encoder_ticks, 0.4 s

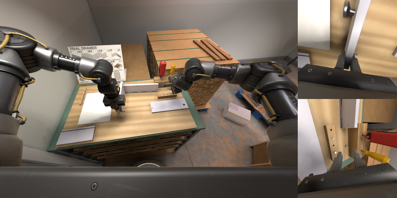R joints 85 29 -96 104 -63 -42 47, 633 -152 1012, 63 9 -77, 72 30 63, 32. L joints 102 25 -120 115 -63 0 0, 460 191 975, -1 0 -100, 6 -100 0, 16. Torso joints 825. Base. Head 0 52. Camera 125 0 1514, 61 0 -79, 0 -100 0
3011,2373,961,3228,1330,1568,2583,32,3206,2332,680,3355,1334,2046,2053,16,825,0,0,2048,2048,2640

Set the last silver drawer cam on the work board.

3030,2367,850,3165,1482,1597,2110,32,3203,2333,680,3354,1336,2044,2052,0,827,0,0,2048,2048,2640
